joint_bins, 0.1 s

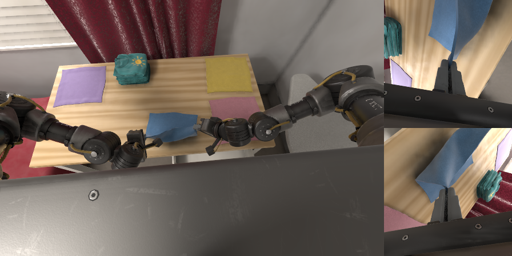R joints 59 34 -122 121 13 -47 -46, 393 -53 972, 44 57 -70, 13 73 67, 2. L joints 60 32 -125 128 -7 -91 37, 373 173 961, 63 0 -77, -77 0 -63, 3. Torso joints 943. Base. Camera 109 -5 1616, 40 -4 -91, -9 -100 0

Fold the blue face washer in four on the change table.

128 128 128 128 128 128 128 10 129 128 127 128 127 128 130 4 128 128 128 128
